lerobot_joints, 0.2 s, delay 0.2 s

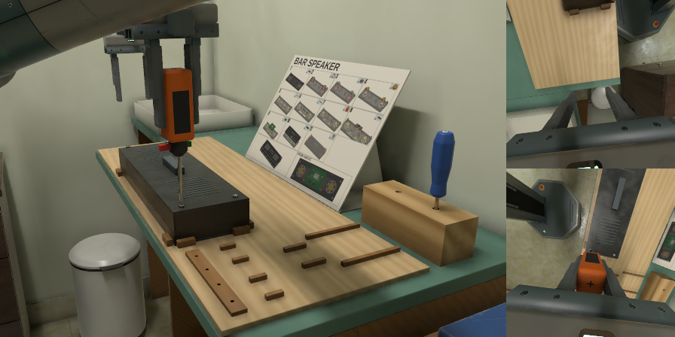R joints 114 51 -89 135 -66 93 -2, 406 -220 1017, 0 1 -100, 100 -7 0, 42. L joints 96 62 -85 102 95 -100 -57, 575 411 952, 0 0 -100, -99 14 0, 70. Torso joints 610. Base. Camera 97 -878 1167, 54 78 -31, 82 -57 -1
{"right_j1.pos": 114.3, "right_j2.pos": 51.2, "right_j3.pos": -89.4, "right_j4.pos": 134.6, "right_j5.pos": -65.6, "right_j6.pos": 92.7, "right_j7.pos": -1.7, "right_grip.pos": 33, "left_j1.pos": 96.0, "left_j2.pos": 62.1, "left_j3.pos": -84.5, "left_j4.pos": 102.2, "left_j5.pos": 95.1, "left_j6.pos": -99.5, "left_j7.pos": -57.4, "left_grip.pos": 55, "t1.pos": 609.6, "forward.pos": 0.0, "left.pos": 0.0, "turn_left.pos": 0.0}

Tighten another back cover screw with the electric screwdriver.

{"right_j1.pos": 115.2, "right_j2.pos": 51.1, "right_j3.pos": -89.3, "right_j4.pos": 134.1, "right_j5.pos": -64.6, "right_j6.pos": 93.1, "right_j7.pos": -3.5, "right_grip.pos": 19, "left_j1.pos": 96.0, "left_j2.pos": 62.1, "left_j3.pos": -84.5, "left_j4.pos": 102.3, "left_j5.pos": 95.0, "left_j6.pos": -99.5, "left_j7.pos": -57.4, "left_grip.pos": 55, "t1.pos": 610.2, "forward.pos": 0.0, "left.pos": 0.0, "turn_left.pos": 0.0}
